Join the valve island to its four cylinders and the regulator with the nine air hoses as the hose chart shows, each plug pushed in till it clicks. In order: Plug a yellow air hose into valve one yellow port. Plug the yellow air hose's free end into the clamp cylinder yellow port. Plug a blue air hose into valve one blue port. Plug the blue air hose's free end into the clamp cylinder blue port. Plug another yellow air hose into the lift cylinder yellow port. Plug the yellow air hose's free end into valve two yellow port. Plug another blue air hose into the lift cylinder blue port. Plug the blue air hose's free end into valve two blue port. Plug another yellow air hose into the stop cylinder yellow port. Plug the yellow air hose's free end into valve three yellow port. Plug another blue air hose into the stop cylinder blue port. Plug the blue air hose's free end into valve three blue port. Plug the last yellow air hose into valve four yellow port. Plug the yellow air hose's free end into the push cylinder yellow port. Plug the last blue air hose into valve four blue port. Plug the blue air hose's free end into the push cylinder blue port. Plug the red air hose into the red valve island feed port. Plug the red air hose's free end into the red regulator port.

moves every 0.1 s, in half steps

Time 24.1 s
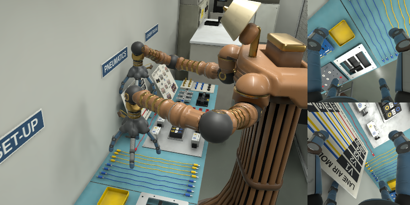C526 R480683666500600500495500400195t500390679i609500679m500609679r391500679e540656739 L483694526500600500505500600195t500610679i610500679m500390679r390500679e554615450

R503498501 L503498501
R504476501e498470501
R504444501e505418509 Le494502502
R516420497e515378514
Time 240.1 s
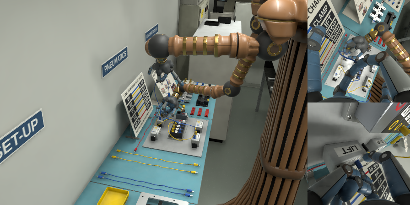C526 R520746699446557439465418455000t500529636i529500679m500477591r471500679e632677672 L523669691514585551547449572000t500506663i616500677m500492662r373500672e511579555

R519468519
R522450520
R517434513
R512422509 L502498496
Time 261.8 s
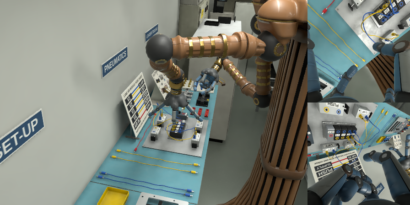C526 R582690690442563449456422454000t500529636i530500679m500476590r470500679e672680641 L536699604504599511520489597059t500561679i645500658m500482663r357500660e509570514

R486500424501508497500 L494526403487506506500t500488500
R484500409501508497500e579476465 L495538409488506503500t500488498
R481502401500508500500e597466475 L495558423489506502500t500488493e508538464
R482502398500510500500e596462480 L496576441492504503500t500489489e513572461
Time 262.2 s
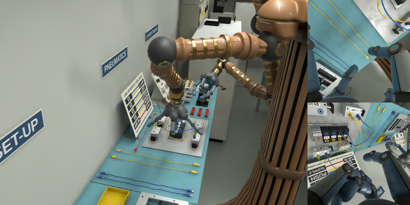C526 R578691672440564452452424457000t500529636i530500679m500476591r470500679e689674633 L534708585502600503525497597041t500544676i645500658m500484663r357500660e511572505

R482502398499510498500e579464475 L498588463495502503500t500491489e510582482
R482502398499510498500e561468469 L500596481497502502500t500488491
R480502399500510500500 L503600493t500487495
R480502399500510500500 L502598499t500490498
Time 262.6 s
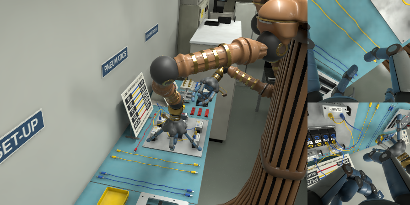C526 R573691650438566457448425460000t500529636i530500679m500476591r470500679e703667627 L533729579501600500527500596025t500529663i645500658m500484663r357500660e513590504

R482502398500510500500 L503590501t500493500e525594494
R482502398499510498500 L504582500t500495500e540606473
R483500405499508498500e525484503 L504566500t500495500e543594471
R484500413500508500500e520490513 L502548499t500495500e529562487
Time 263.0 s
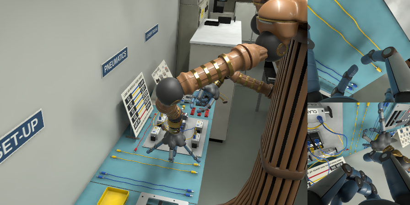C526 R568692629437567461444426464000t500529636i530500679m500476590r470500679e710662624 L534747579501600500527500596017t500520663i645500658m500484663r357500660e520610501

R488502432500506500500 L501526502t500499499m500502498
R491502451500504500500 Lt500496497i498500502m500508495r500500499
R496500474498502501500 Lt500498500i501500499m500499500r497500497
Lt500498501m500498502r495500496
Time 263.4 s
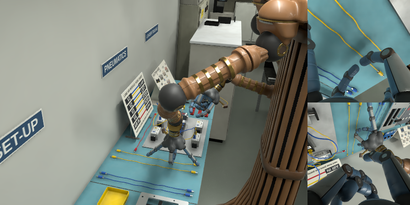C526 R565692617436567463442426466000t500529636i530500679m500476591r470500679e712661623 L533751579501600500527500596008t500516661i645500659m500488660r359500662e522613500

Lr497500497
R503498501 Lr497500497
Lm500499500
hold
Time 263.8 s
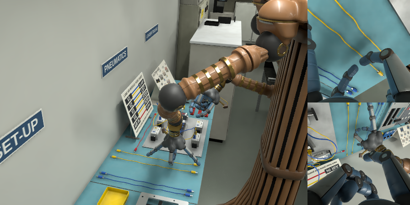C526 R565692617435567463442425466000t500529636i530500679m500476590r470500679e712661623 L534751579501600500527500596012t500516663i645500659m500485663r355500658e522613500

R502500503 L502500503
R503502505
L502498503
hold
hold
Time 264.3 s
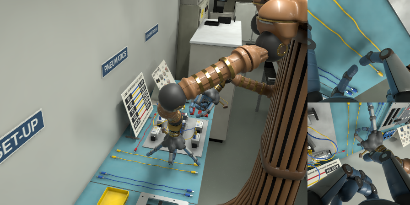C526 R565693617435567463443425466000t500529636i530500679m500476591r470500679e712661623 L533751579501600500526500596012t500516663i645500659m500484663r354500658e522613501

hold
L503516501500504500500
L503532501500510500500e514532503
L506540501498514501500e526548496
